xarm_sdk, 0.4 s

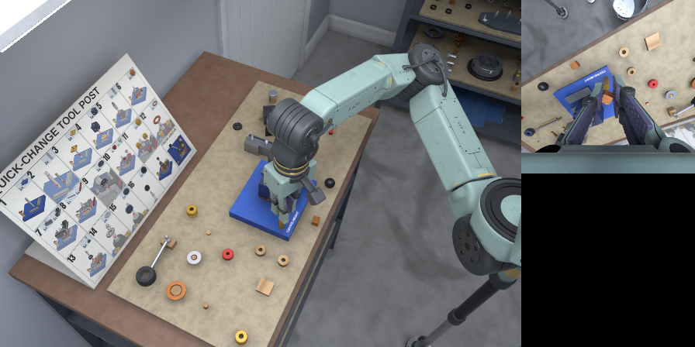R 604 95 131, 0 1 -100, 40 92 1, 15. Base. Camera 421 551 906, 28 -53 -80, -87 -48 1
arm.set_servo_cartesian([603.6, 95.3, 130.9, 179.3, -0.3, 156.3])
arm.set_gripper_position(107)
base.move(0.0, 0.0, 0.0)

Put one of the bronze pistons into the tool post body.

arm.set_servo_cartesian([607.8, 36.4, 148.6, 179.4, 0.1, 190.7])
arm.set_gripper_position(83)
base.move(0.1, 0.0, 0.0)
